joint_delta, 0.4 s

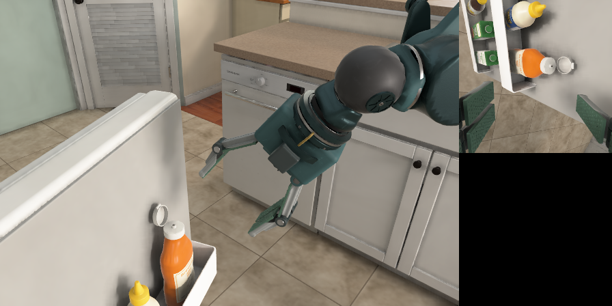R joints 40 18 143 -23 59 -48, 551 -571 1006, 17 -58 -79, 19 -77 61, 120. Torso joints 168. Camera 959 -225 1416, -64 -56 -52, -66 75 0

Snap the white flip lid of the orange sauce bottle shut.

R491583598422401511500
